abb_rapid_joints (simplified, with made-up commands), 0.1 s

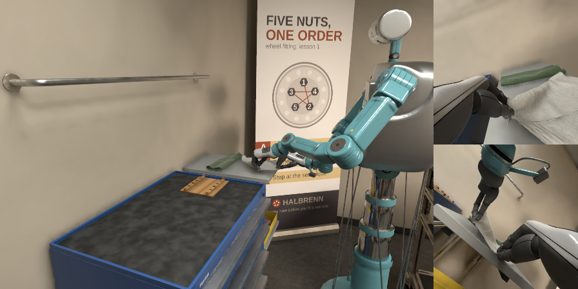R joints 33 -4 -93 63 -54 -84 110, 465 50 972, 76 -8 -64, 64 -6 77, 0, tips 14 44 125, 23 51 126, 7 52 127. L joints 31 33 -52 95 1 -47 87, 548 151 1001, 32 -38 -87, -93 -31 -21, 0, tips 16 -44 125, 22 -51 126, 3 -43 124. Torso joints 491. Base. Camera 181 1424 1439, 40 -88 -24, -91 -42 -1
T_ROB_R: MoveAbsJ [33.4,-4.2,-92.5,63.1,-54.5,-84.3,110.0], v10, fine, tool0;
T_ROB_R: g_MoveTo 0.0;
T_ROB_R: Set_thumb [14.3,43.9,125.0];
T_ROB_R: Set_index [22.5,51.2,126.0];
T_ROB_R: Set_middle [7.1,52.2,126.7];
T_ROB_L: MoveAbsJ [30.7,33.4,-52.5,94.5,0.9,-47.3,87.5], v10, fine, tool0;
T_ROB_L: g_MoveTo 0.0;
T_ROB_L: Set_thumb [15.5,-43.5,125.4];
T_ROB_L: Set_index [22.3,-51.3,126.0];
T_ROB_L: Set_middle [3.3,-43.4,123.8];
Set_torso [490.6];
Set_base [0.0,0.0,0.0];

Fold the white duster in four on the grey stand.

T_ROB_R: MoveAbsJ [34.3,-1.5,-91.4,68.9,-53.1,-84.1,107.5], v300, fine, tool0;
T_ROB_R: Set_thumb [18.4,73.4,111.5];
T_ROB_R: Set_index [18.4,29.9,115.5];
T_ROB_R: Set_middle [4.8,40.7,120.6];
T_ROB_L: MoveAbsJ [31.8,34.3,-52.9,96.1,2.8,-49.1,86.0], v80, fine, tool0;
T_ROB_L: Set_thumb [18.4,-74.8,111.2];
T_ROB_L: Set_index [18.3,-29.2,115.6];
T_ROB_L: Set_middle [4.9,-38.0,120.9];
Set_base [0.0,-0.1,0.0];
